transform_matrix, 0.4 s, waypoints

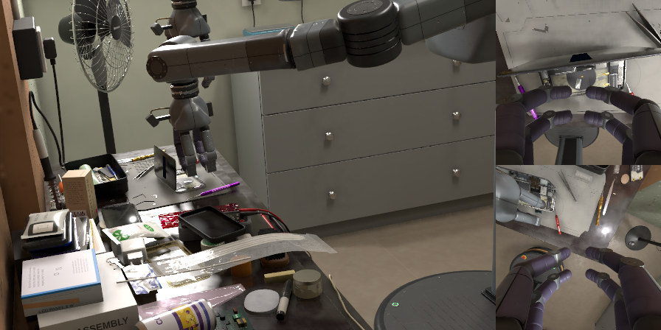R 664 -254 183, 0 0 -100, 40 -92 0, 24, tips 22 -22 176, 22 22 176, -22 22 176, -22 -22 176. L 709 -55 20, -5 0 -100, 1 -100 0, 20, tips 22 19 156, 22 -19 156, -22 -19 156, -22 19 156. Camera 992 1532 564, -23 -92 -32, -96 27 -8
right matrix: 0.916 0.402 0.002 0.664 0.402 -0.916 0.001 -0.254 0.002 0.000 -1.000 0.183; gripper: 0.024; thumb: 0.022 -0.022 0.176; index: 0.022 0.022 0.176; middle: -0.022 0.022 0.176; ring: -0.022 -0.022 0.176
left matrix: 0.999 0.007 -0.049 0.709 0.007 -1.000 0.001 -0.055 -0.049 -0.002 -0.999 0.020; gripper: 0.020; thumb: 0.022 0.019 0.156; index: 0.022 -0.019 0.156; middle: -0.022 -0.019 0.156; ring: -0.022 0.019 0.156

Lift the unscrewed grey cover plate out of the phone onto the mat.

right matrix: 0.916 0.402 0.003 0.664 0.402 -0.916 -0.001 -0.253 0.002 0.002 -1.000 0.184; gripper: 0.025
left matrix: 0.999 0.007 -0.042 0.710 0.006 -1.000 -0.007 -0.054 -0.043 0.007 -0.999 0.020; index: 0.022 -0.019 0.155; middle: -0.022 -0.018 0.155
